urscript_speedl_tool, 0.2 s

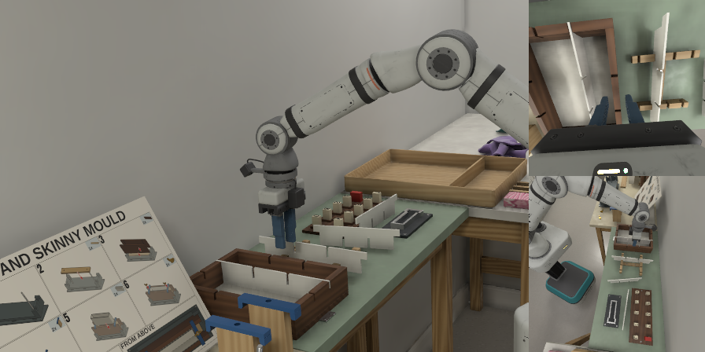R -1 558 1462, 0 100 -1, 55 1 84, 30. Camera 662, -2 27 96, 100 8 0

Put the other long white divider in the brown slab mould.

speedl(in_tool([-0.006, 0.210, -0.001, 0.00, 0.00, 0.00]), a=5)
rq_move(185)
